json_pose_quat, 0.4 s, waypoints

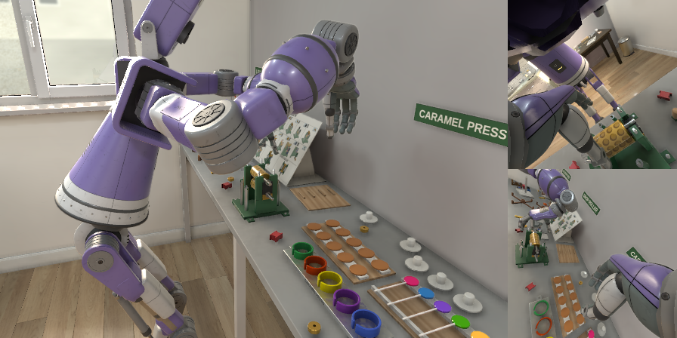R 418 -352 389, 0 0 -100, 76 65 0, 38, tips 15 20 124, 21 73 125, 4 73 126, -13 74 122. L 399 56 211, 0 -3 -100, 100 -3 0, 96, tips 15 12 123, 24 -106 124, 6 -106 125, -10 -40 66. Base. Camera -46 -1039 592, 34 87 -35, 93 -36 1
{"right": {"position": [0.418, -0.352, 0.389], "rotation": [0.001, 0.421, 0.907, 0.001], "gripper": 0.038, "thumb": [0.015, 0.020, 0.124], "index": [0.021, 0.073, 0.125], "middle": [0.004, 0.073, 0.126], "ring": [-0.013, 0.074, 0.122]}, "left": {"position": [0.399, 0.056, 0.211], "rotation": [0.009, 0.719, 0.695, -0.010], "gripper": 0.096, "thumb": [0.015, 0.012, 0.123], "index": [0.024, -0.106, 0.124], "middle": [0.006, -0.106, 0.125], "ring": [-0.010, -0.040, 0.066]}, "base": [0.000, 0.000, 0.000]}

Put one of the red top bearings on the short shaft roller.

{"right": {"rotation": [-0.002, 0.422, 0.906, 0.000], "middle": [0.004, 0.073, 0.125], "ring": [-0.013, 0.073, 0.122]}, "left": {"position": [0.391, 0.088, 0.209], "rotation": [0.006, 0.606, 0.795, -0.008], "gripper": 0.068, "thumb": [0.015, -0.008, 0.124], "index": [0.024, -0.087, 0.125], "middle": [0.006, -0.091, 0.125]}}
